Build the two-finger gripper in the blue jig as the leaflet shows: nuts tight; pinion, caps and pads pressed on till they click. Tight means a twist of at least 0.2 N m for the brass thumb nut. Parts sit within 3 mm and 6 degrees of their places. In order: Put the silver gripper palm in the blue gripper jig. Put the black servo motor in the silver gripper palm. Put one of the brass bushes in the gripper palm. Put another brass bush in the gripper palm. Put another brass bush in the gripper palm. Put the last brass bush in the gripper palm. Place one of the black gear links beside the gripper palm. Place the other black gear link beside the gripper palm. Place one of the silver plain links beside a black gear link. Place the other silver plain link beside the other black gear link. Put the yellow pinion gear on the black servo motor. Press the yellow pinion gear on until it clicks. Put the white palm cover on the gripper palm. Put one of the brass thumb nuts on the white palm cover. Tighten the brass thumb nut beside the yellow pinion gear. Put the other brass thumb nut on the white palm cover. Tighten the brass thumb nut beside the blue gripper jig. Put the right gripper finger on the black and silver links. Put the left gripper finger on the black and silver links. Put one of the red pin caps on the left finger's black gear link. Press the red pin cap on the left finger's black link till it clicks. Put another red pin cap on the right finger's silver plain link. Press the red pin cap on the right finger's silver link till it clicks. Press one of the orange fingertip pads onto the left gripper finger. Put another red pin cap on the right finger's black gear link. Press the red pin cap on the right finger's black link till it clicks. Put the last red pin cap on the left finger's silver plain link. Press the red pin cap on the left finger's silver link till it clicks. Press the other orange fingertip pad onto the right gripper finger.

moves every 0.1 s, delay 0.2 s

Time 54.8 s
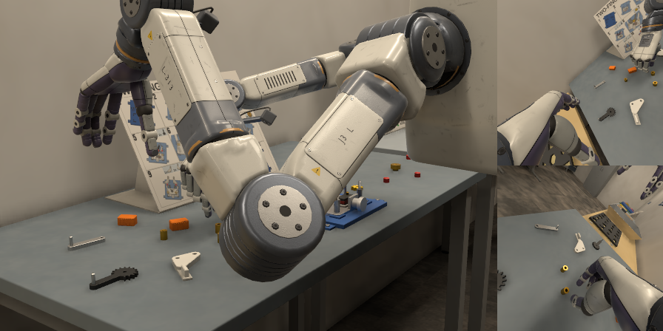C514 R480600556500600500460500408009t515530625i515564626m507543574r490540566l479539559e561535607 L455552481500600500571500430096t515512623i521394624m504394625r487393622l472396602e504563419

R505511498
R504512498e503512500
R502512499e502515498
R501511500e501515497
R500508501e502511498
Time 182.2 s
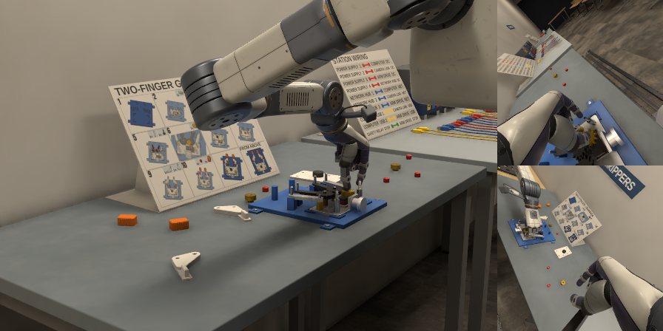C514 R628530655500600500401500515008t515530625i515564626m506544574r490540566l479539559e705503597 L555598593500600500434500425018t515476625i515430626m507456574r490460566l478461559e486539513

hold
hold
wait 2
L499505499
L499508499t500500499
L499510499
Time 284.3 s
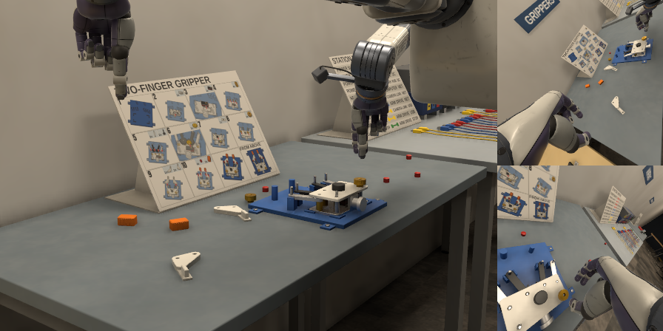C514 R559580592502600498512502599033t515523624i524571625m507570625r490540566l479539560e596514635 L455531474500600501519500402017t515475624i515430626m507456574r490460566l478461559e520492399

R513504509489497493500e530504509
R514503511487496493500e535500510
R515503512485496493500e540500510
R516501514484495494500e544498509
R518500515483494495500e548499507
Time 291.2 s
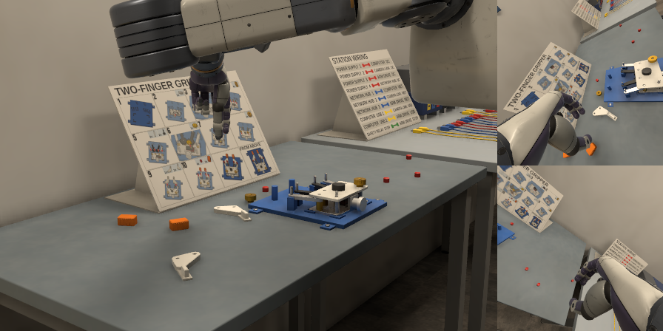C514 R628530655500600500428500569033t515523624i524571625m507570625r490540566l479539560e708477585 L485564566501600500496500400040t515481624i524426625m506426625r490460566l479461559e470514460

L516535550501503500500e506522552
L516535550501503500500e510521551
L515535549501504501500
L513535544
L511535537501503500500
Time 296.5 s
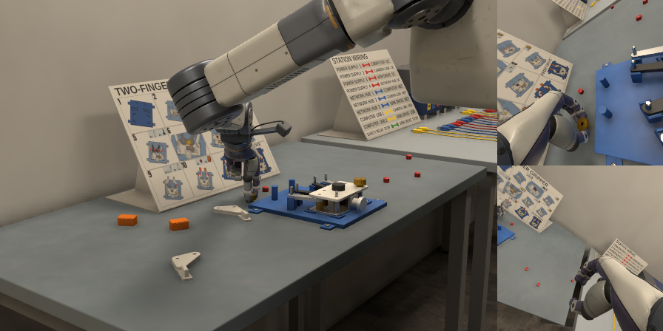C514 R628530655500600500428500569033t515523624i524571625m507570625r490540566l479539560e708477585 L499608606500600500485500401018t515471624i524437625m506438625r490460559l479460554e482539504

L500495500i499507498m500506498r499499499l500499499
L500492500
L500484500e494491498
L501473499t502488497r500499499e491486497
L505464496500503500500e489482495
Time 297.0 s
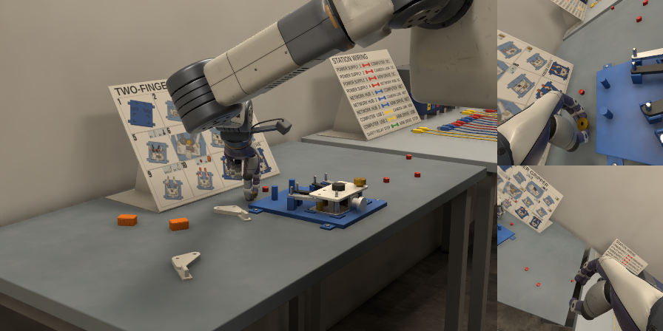C514 R628530655500600500428500569033t515523624i524571625m507570625r490540566l479539560e708477585 L499607606500600500485500401018t515471624i524437625m507438625r490459557l478459552e481538504

L512459491500506500500e488481492
R500500500 L522463483500511500500
L533473475500517500500t501487497r500499499
L542484468500522499500t501485496i498507498
L547493465499524499500
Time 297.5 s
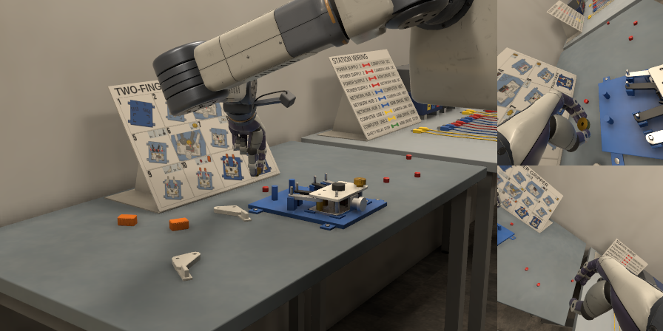C514 R628530655500600500428500569033t515523624i524571625m507570625r490540566l479539560e708478585 L503591603499600500478500402018t516471624i524437625m507439625r490458556l478458551e476531501

L549498463499524500500m499506497e497498489
L550501463499525500500e498499492
L549502463500525499500e499500494
L547502465500524499500
L541505470500520499500
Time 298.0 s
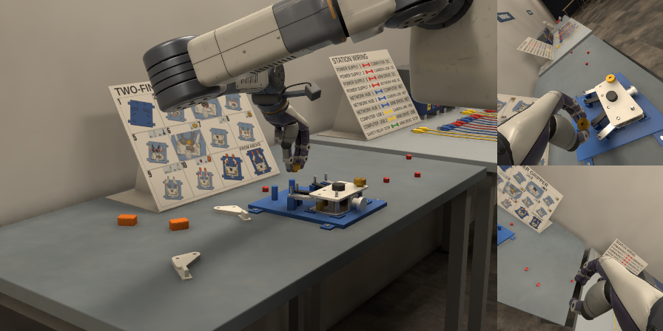C514 R628530655500600500428500569033t515523624i524571625m507570625r490540566l479539560e708477585 L524586587499600500443500418018t516471624i523437625m506439625r490457556l478458551e474529495

L532509476499516500500
L520512485499510500500
L510509493499505500500
L503506498500502499500
hold
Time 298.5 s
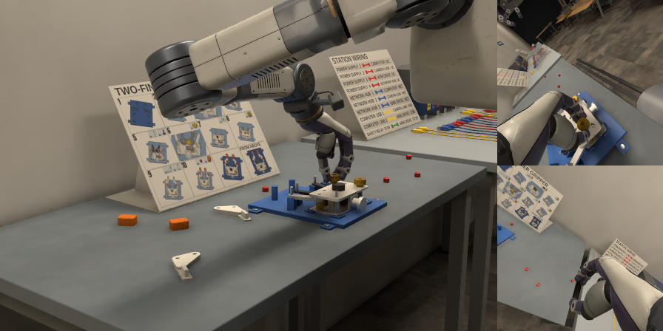C514 R628530655500600500428500569033t515523624i524571625m507570625r490540566l479539560e708477585 L542589574500600500421500439018t516471624i523437625m506439625r490457556l478458551e475531494

hold
hold
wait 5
L500501500
L500503500
L500504500t500486496m500505498
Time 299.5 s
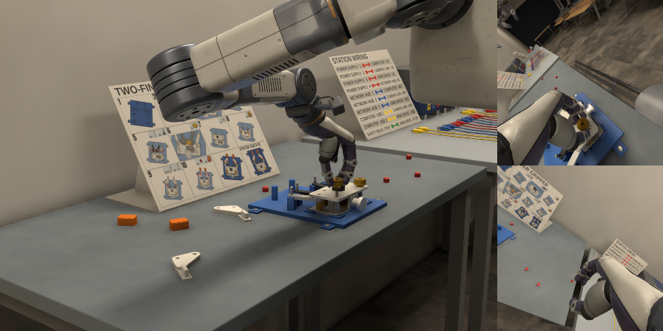C514 R628530655500600500428500569033t515523624i524571625m507570625r490540566l479539560e708477585 L543591573500600500420501440018t516471624i523437625m506439625r490457556l478458551e475532494

L500505500
L500504500
L500504500
L500504500
L500505500
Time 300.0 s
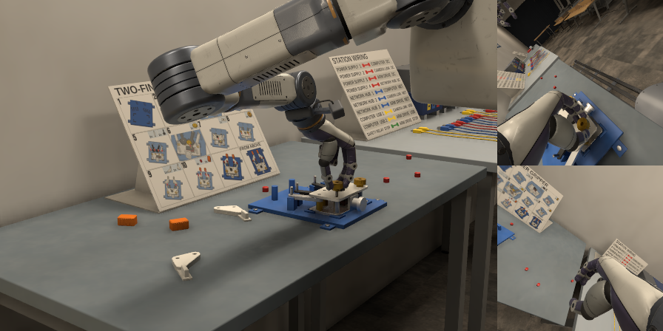C514 R628530655500600500428500569033t515523624i524571625m507570625r490540566l479539560e708477585 L543593573500600500420501440018t515471624i523437625m506438625r490457556l478458551e476533494

L500504500
L500503500
L500502500
hold
hold
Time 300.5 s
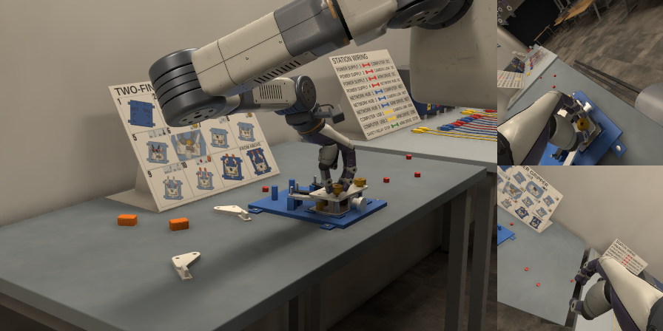C514 R628530655500600500428500569033t515523624i524571625m507570625r490540566l479539560e708477585 L543595573500600500420501440018t515471624i523437625m506438625r490457556l478458551e476534494

hold
L500500500500509501500
L500500500500519501500
L499500500500532500500t501488497m500505498
L499500500499541500500i500507498
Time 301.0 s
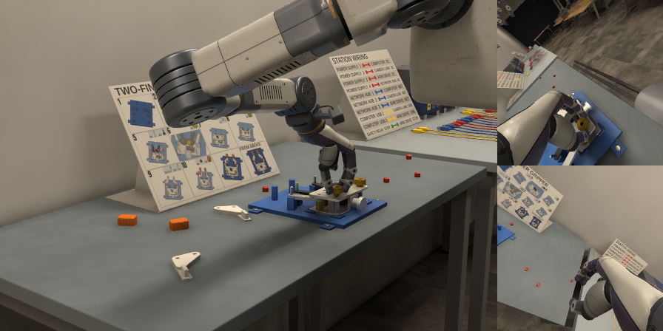C514 R628530655500600500428500569033t515523624i524571625m507570625r490540566l479539560e708477585 L543595573500600500418500443018t515470624i523437625m506438625r490457556l478458551e476534495

L500500500499549500500t501489497
L500500500500554500500
L500500500500556500500
L500500500500557500500e523492549
L500500500500557500500
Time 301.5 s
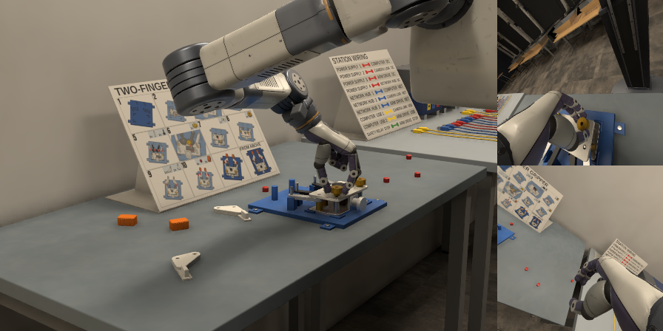C514 R628530655500600500428500569033t515523624i524571625m507570625r490540566l479539560e708477585 L543595573500600500400500507018t515470624i525437625m506438625r490457556l478458551e480532509

L500500500500556500500
L500500500500556501500e527488541
L500500500500556501500
L500500500500557501500
L500500500499556500500e524505519
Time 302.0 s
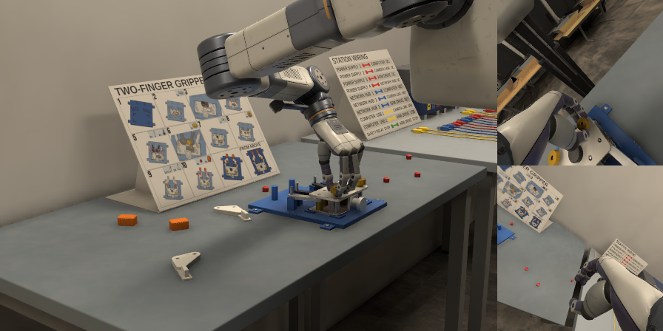C514 R628530655500600500428500569033t515523624i524571625m507570625r490540566l479539560e708477585 L543595573501600501447500585018t515470624i525437625m506438625r490457556l478458551e492529530

L500500500500553501500e519510512
L500501500500548500500e514514505
L500500500500539501500
L500500501500528500500
L500500501500516500500
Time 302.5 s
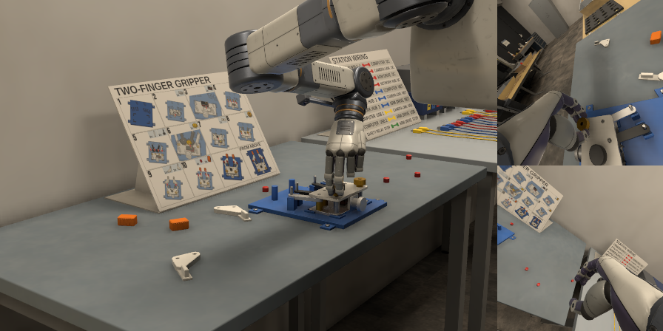C514 R628530655500600500428500569033t515523624i524571625m507570625r490540566l479539560e708478585 L543595573500600500534500594018t515470624i525437625m506438625r490457556l478458551e502529539

hold
hold
hold
Lt501495499i499503499m500503499
Lt501500500i500500501m500501500
Lt500502500i500498500m500498500
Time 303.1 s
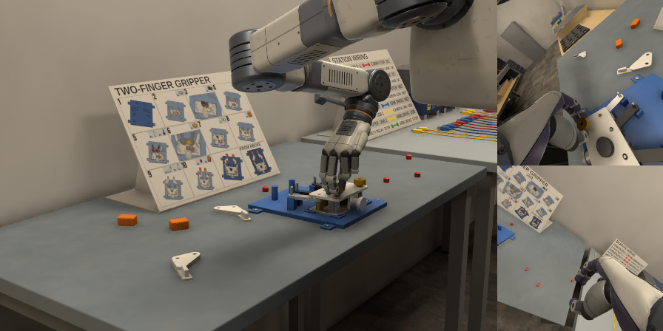C514 R628530655500600500428500569033t515523624i524571625m507570625r490540566l479539560e708478585 L543595573500600500558500582019t515471624i524437625m506437625r490457556l478458551e503528540

Lt500504500i500496500m500496500
L500501500500500500500t500504500m500496500
Li500497500
L500500500t500501500i500498500m500498500r500502502l500501502
Lm500498500r500501504l501502503
Li499499500r500503505l501502505
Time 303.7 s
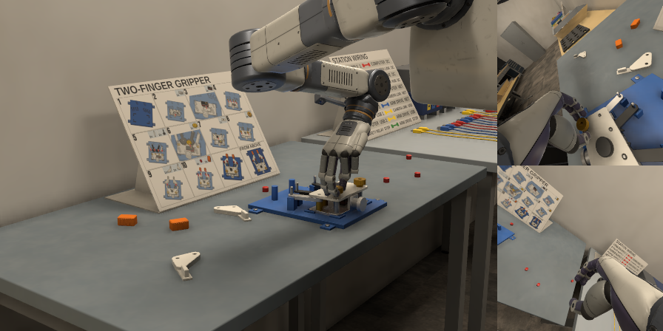C514 R628530655500600500428500569033t515523624i524571625m507570625r490540566l479539560e708478585 L543595573500600500558500582028t515475624i525432626m506433625r490457556l478458551e503528541

Lr500501506l500501504
L500499500500495500500r500500504l500500503
L499498499500486500500r500499503l500500503
L499498499500473500500m501500500r500500502
L499498500500460500500r500500502
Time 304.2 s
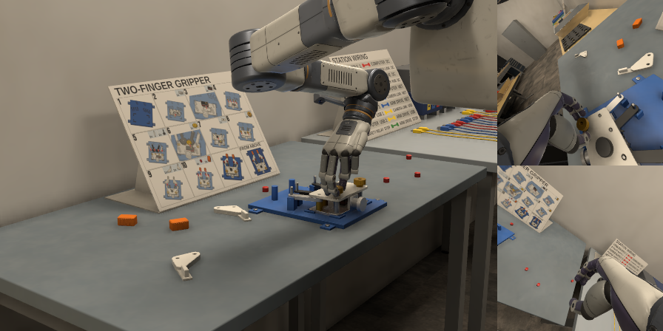C514 R628530655500600500428500569033t515523624i524571625m507570625r490540566l479539560e708478585 L543595573500600500554500584030t515475624i524431626m506431625r490459563l478461557e503528541

L500499500500451500500e488502489
L499499500500444500500r500500501e481493487
L499499500500441500500
L499499500500439500500e474507469
L500500499500439499500
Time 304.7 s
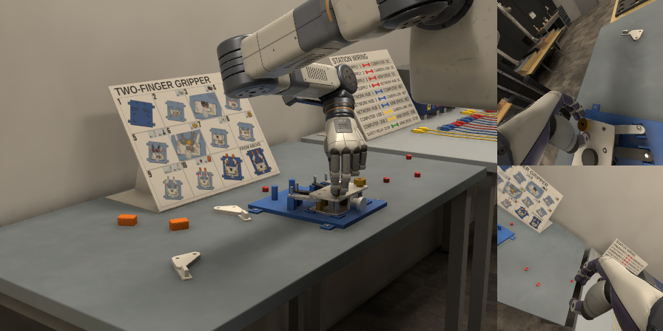C514 R628530655499600500428500569033t515523624i524571625m507570625r490540566l479539560e708478585 L543594573499600500483500599030t515475624i524431626m507431625r490459566l478461559e499530536

L500500500501440499500
L500501499501439499500
L500500500501439500500
L500500500500439500500
L500500500501440500500
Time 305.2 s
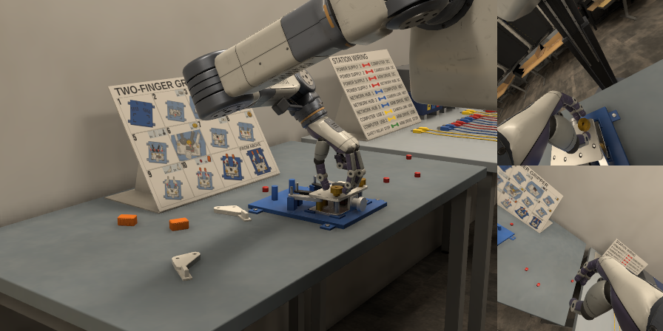C514 R628530655499600500428500569033t515523624i524571625m507570625r490540566l479539560e708478585 L543594573500600500407500538030t515475624i524431626m507431625r490459566l478461559e487536518

L500500499501441500500
L501499499501441500500e498519451
L502499499501442499500e518541452
L502500499502440500500e531552456
L501500500501439501500
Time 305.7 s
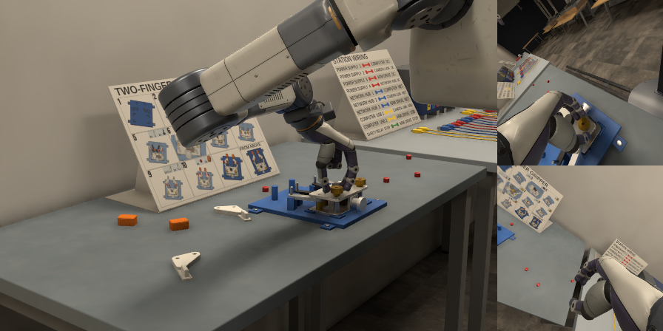C514 R628530655499600500428500569033t515523624i524571625m507570625r490540566l479539560e708478585 L543594573500600499418499443030t515475624i524431626m507431625r490459566l478461559e480541494

L500500501501439501500
L500499502501439501500
L500499501501439502500
L501498501501439502500
L501499500501439502500
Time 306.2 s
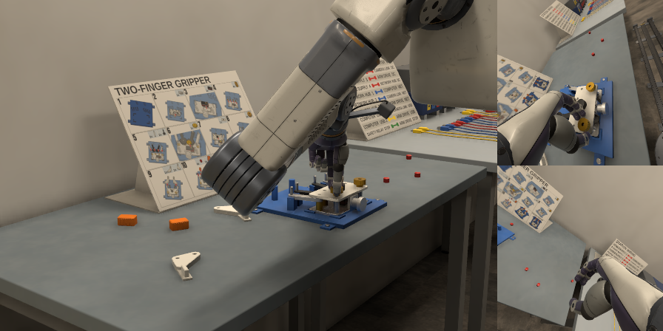C514 R628530655499600500428500569033t515523624i524571625m507570625r490540566l479539560e708478585 L543595573501600499504499400030t515475624i524431626m507431625r490459566l478461559e497563481

L501500500500440501500
L501500500500444501500
L501500501499450501500e559513527
L501501501499461502500e565511517
L501501500499474501500e558507508
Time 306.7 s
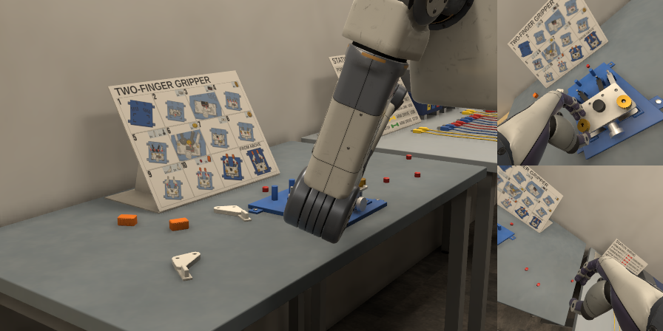C514 R628530655500600500428500569033t515523624i524571625m507570625r490540566l479539560e708478585 L543595573501600501585499447030t515475624i524431626m507431625r490459566l478461559e526579490

L501501498499487501500
hold
hold
hold
Lt500496500i500506500m500505500
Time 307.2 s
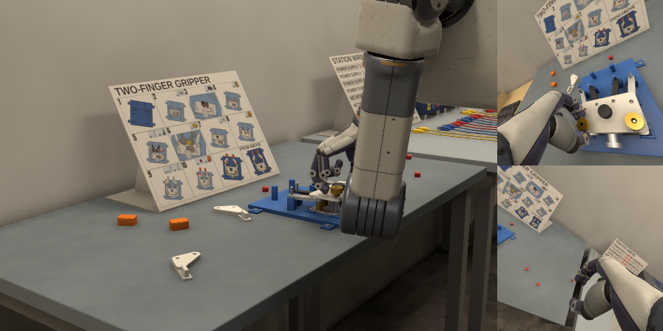C514 R628530655500600500428500569033t515523624i524571625m507570625r490540566l479539560e708477585 L543595573500600500597500476030t515475624i524431626m507431625r490459566l478461559e546581494

L501500501t500495500
Li500506500m500506500
L500501500t500501500i500507500m500506500
Li500507500m500501500
Lt501495499i500502499m499502499
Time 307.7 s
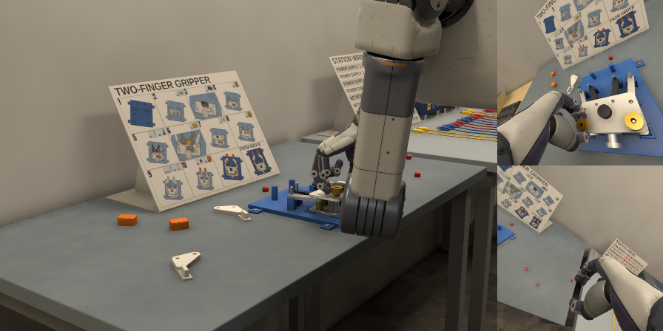C514 R628530655500600500428500569033t515523624i524571625m507570625r490540566l479539560e708477585 L543595573500600500597500476021t514473625i524437626m507436626r490459566l478461559e546581494

Lt501489498i499502498m499503498r500500498l501500498
L501500500500501500500t501485497i499504498m500505498r500500497
L500500500500509500500t501491498i499504499m500503499r500500497l501499497
L499500500500520500500r500500497
L499500500500534500500m500504498r500500497l500500498
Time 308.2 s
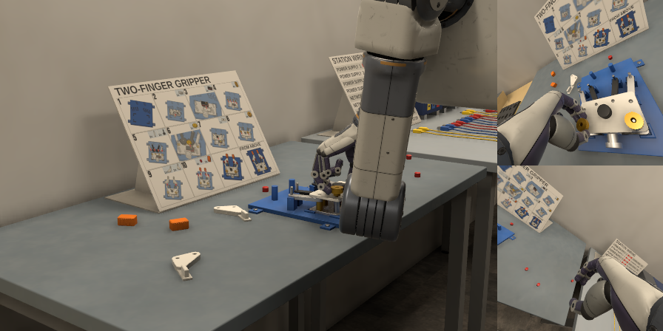C514 R628530655500600500428500569033t515523624i524571625m507570625r490540566l479539560e708477585 L543595573500600500597500475019t515471624i524438626m506437626r490459564l479461557e546582494

L499500500500544500500t500491498i499505498r500500497l500500498e455496474
L500500500500553500500t500490497r500500497l500500498
L500500500501558500500t499489497i499506498m500504498l500499498
L500500500501560499500t499488497r500499497l500499498e434477476
L499500500500561499500l500499498
